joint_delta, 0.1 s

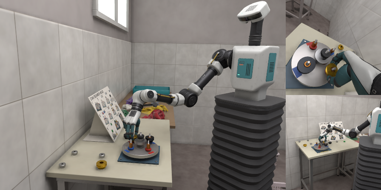R joints 36 15 67 32 -71 -33, 612 -302 928, 1 1 -100, 90 43 1, 40, tips 15 19 124, 24 74 125, 7 74 126, -10 42 56, -22 42 51. Torso joints 450. Base. Camera 1269 578 1379, -62 -76 -20, -78 63 2

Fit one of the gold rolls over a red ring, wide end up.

R501500497501501499485t500509499i499495499m500495499r500501500l500500500 B500500500
